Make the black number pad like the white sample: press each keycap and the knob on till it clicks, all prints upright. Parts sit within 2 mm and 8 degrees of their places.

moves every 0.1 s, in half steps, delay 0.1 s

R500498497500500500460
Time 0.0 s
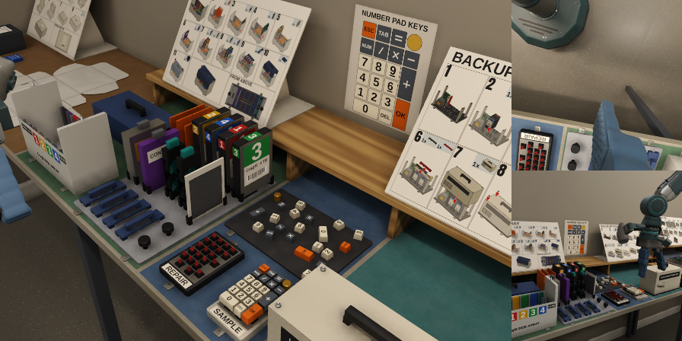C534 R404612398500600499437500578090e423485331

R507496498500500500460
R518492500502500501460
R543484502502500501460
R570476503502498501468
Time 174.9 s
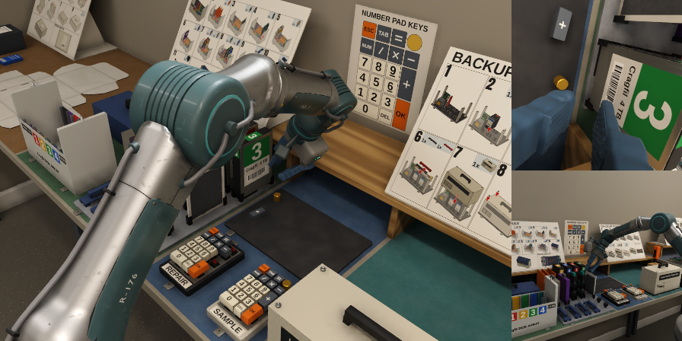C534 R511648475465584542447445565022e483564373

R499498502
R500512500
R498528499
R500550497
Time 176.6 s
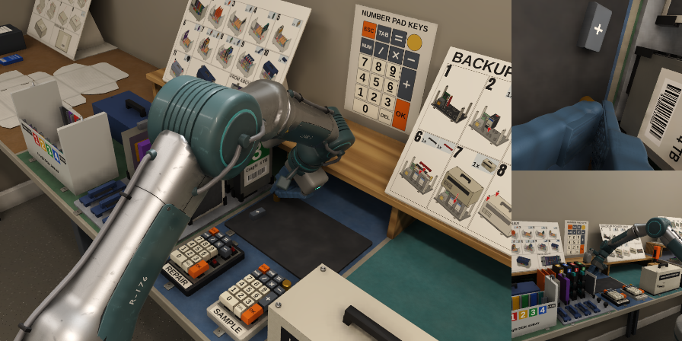C534 R513666474465584542447445565000e487571377

R499506494
R497504485
R493504474
R491504464498500499500
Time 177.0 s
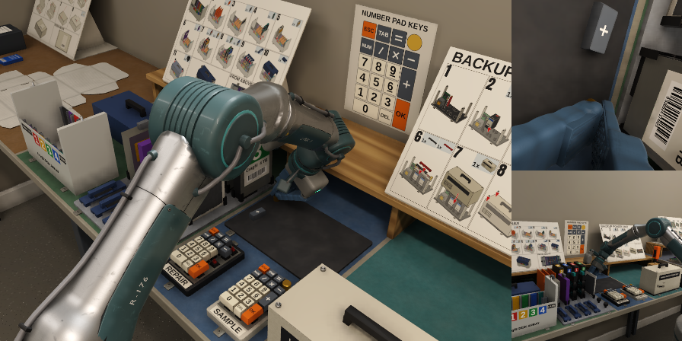C534 R512667473465583543447445565000e486569376

R489504463
R489504463
R488502467
R494494479
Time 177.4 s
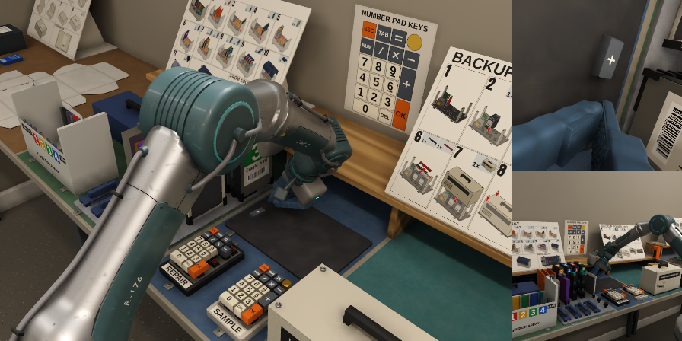C534 R511668466466584543447445565000e485565372

R498484490
R498486496
hold
hold
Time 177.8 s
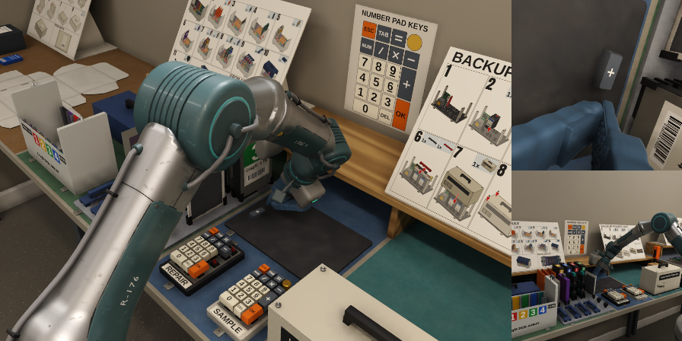C534 R510666465466584542447446565000e484564371

hold
R500480497
R500462497500498500522
R500458497498488499500
R498470496497472497500
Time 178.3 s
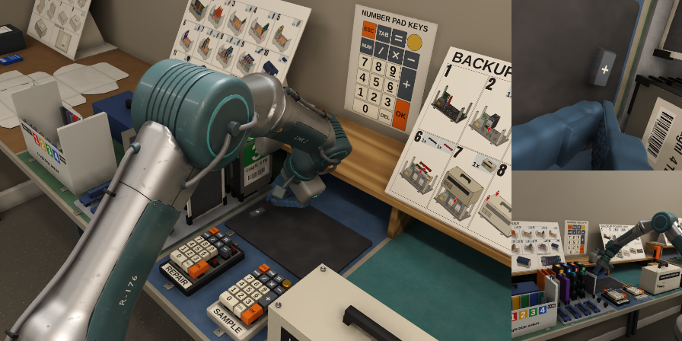C534 R510662464465584542446446564005e484562370

R497486497495446493500
R497494494493422490500
R496500493491408486500
R498500489494404485500
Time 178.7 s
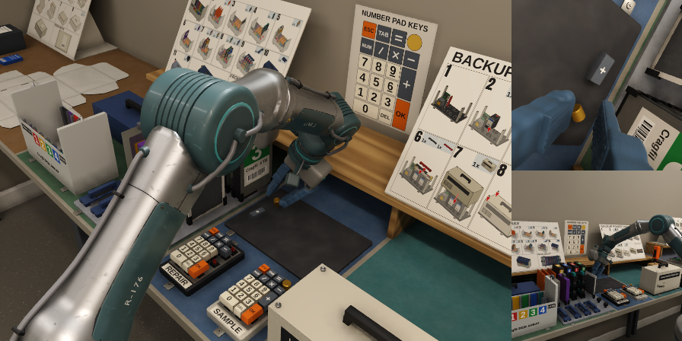C534 R510659464457588521421452538022e487573378

R498500490498402484500
R500500490499402482500
R502500492502402482500
R503498494505402485500
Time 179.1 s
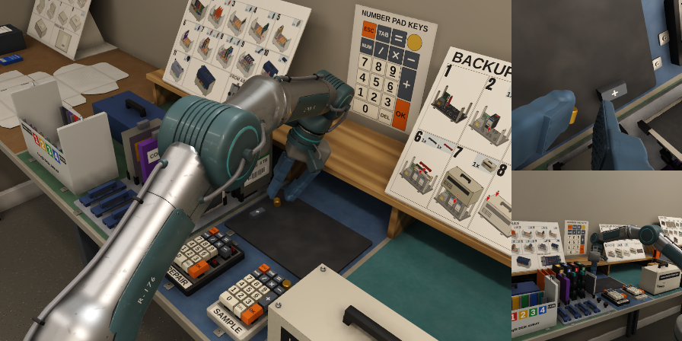C534 R510660462465593491410464477022e485584388

R504498495507402486500
R505498496510402487500
R505496497513402487500
R506496498515402490500
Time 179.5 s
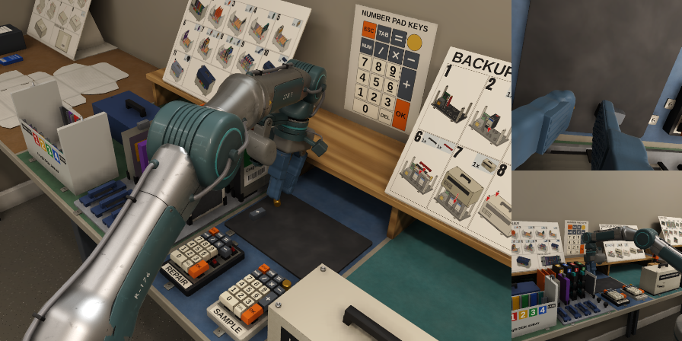C534 R511660462485597479444474422022e479583391

R503496501516402495500
R503498501516402498500
R502498502516402499500
R500496502518404502500
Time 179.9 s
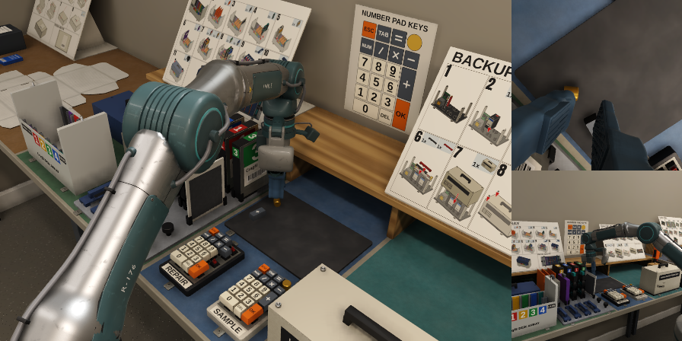C534 R512660462500599486507486401022e474573386

R500504502515410505500
R500516500513420505500
R500522500509444505500
R498520499505468504500
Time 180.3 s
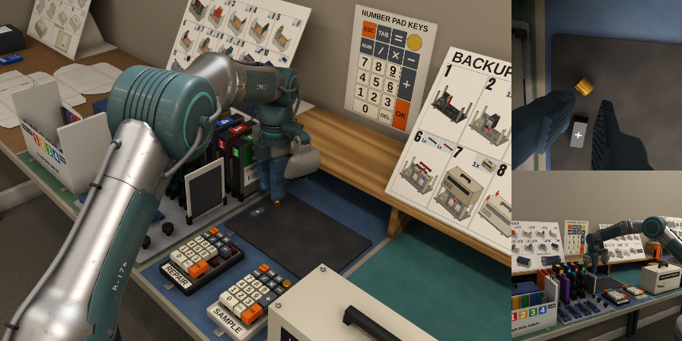C534 R512663463502600498563497423022e473569383

R500512497
hold
hold
hold
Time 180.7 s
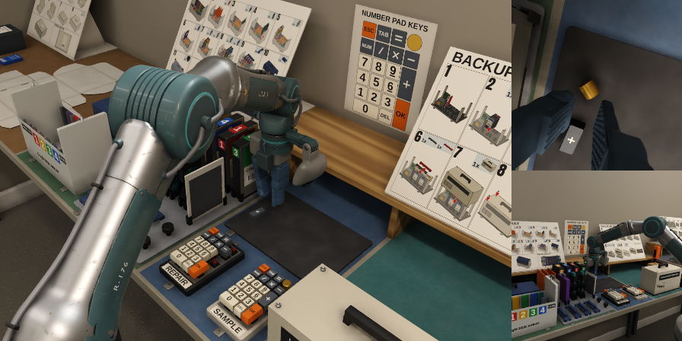C534 R512665463501600499570498428022e474569383

R500466497
R500436497
R500418497
R500428497
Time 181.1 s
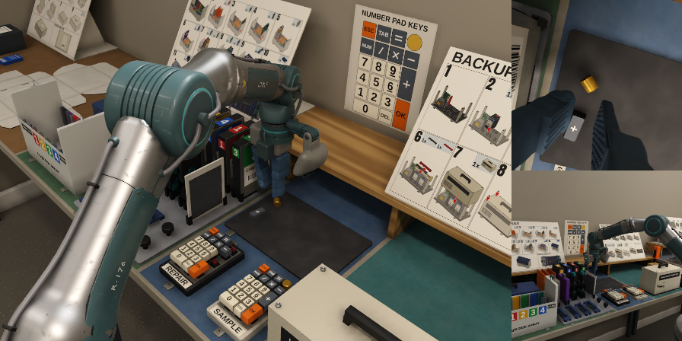C534 R512655463501600499569498428022e473566381

R500454500
R499480499
hold
hold
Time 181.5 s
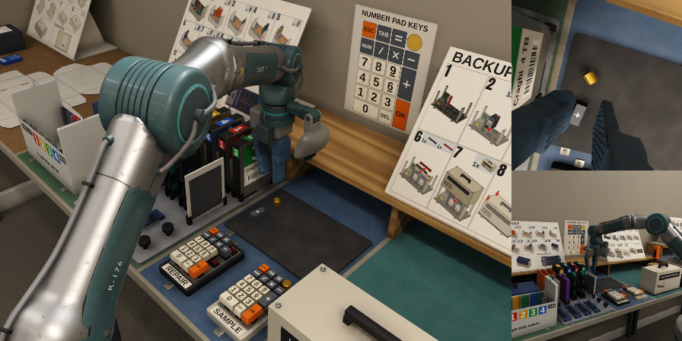C534 R512650463501600499569498428022e472565380

R500500497500512500503
R500502497499528499500
R500506497497552497500
R497510497495572496500
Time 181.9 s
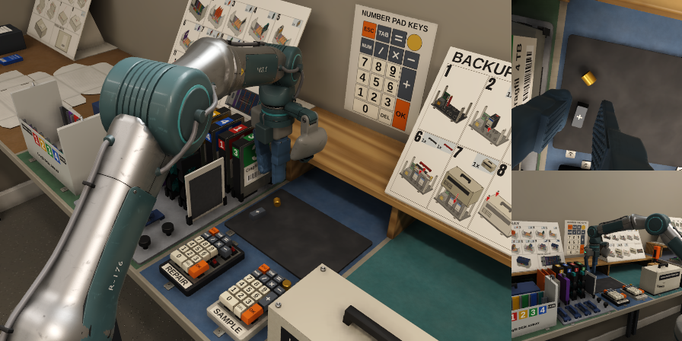C534 R512651463502600497554497416025e472566381

R497512498494588498500
R496512500494592499500
R498512499494594500500
R496514500494594501500
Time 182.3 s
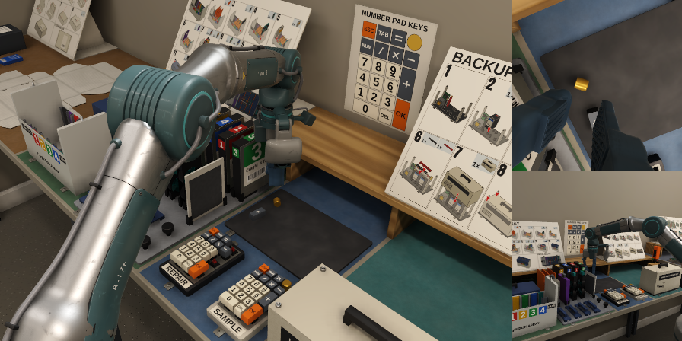C534 R511654464499600492493492401025e474571384

R496514498494596502500
R496512499495594503500
R496510500495594504500
R496514500496594505500
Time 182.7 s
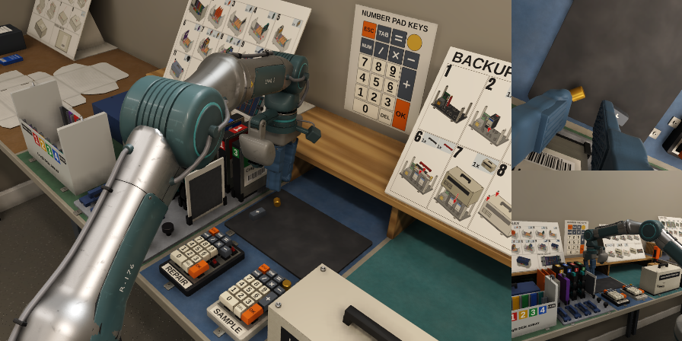C534 R511657464491599490433487427025e476575386

R496524501497588506500
R494532501498576506500
R496538500500554504500
R498534499501532503500
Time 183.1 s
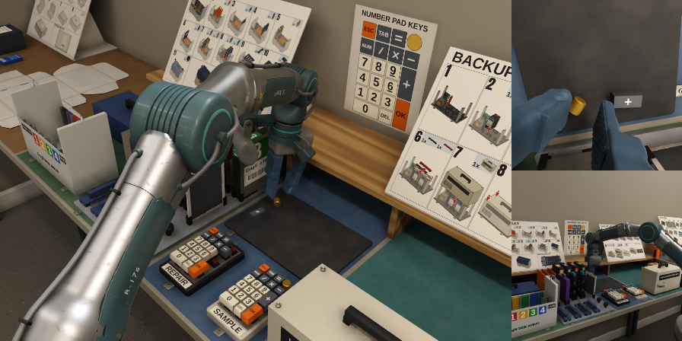C534 R510663465484599495406483472025e479577386

R499520498
hold
hold
hold
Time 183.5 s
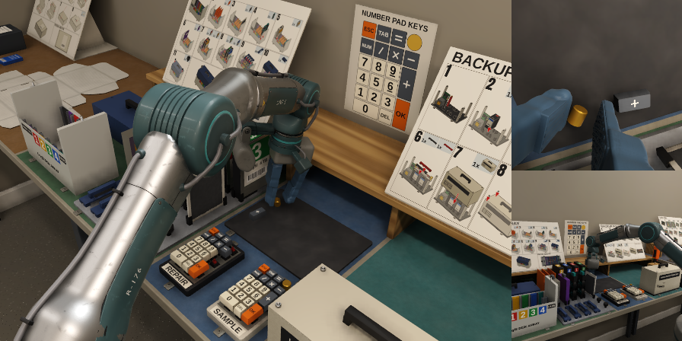C534 R510666465483598496404483477025e479577386

R502508499
R504518499
R504522499
R500514498500500500497
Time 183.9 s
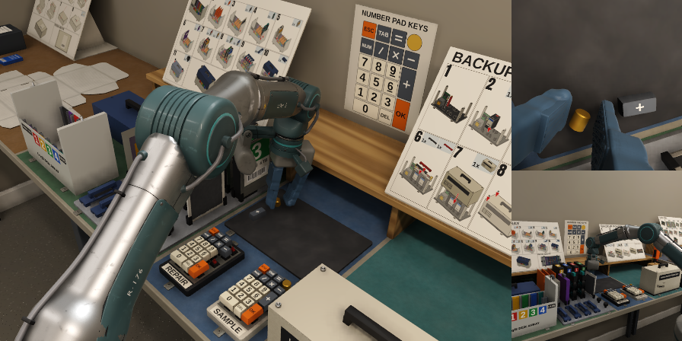C534 R510670465483598496404483477025e480579387

R500508498
R500504498
hold
hold
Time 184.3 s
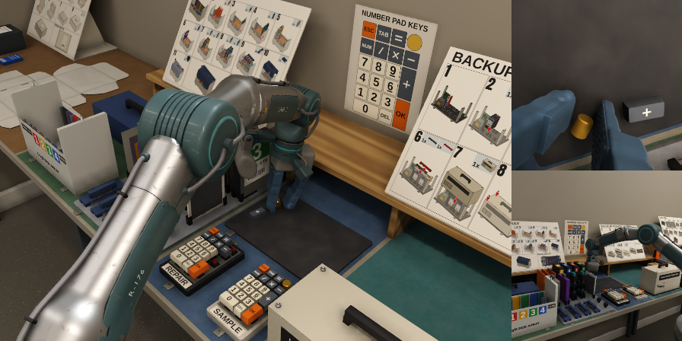C534 R510671465483598496404483477022e480579388

R500498498500500500496
hold
R500498498500500500496
hold
